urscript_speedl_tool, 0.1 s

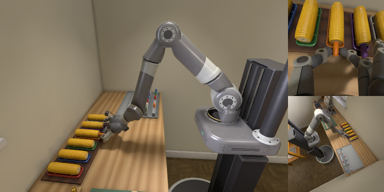R -235 617 764, -72 68 15, 11 -10 99, 17, tips 0 -22 176, 30 100 175, 0 19 178, -30 94 176. Base. Camera 660, 0 43 90, 100 -1 0

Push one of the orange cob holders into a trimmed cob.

speedl(in_tool([0.000, 0.000, 0.000, 0.00, 0.00, 0.00]), a=5)
rq_move(210)
set_thumb([0.000, 0.000, 0.000])
set_index([0.000, 0.081, -0.056])
set_middle([0.000, 0.013, 0.000])
set_ring([0.000, 0.085, -0.045])
set_base([0.000, 0.000, 0.00])
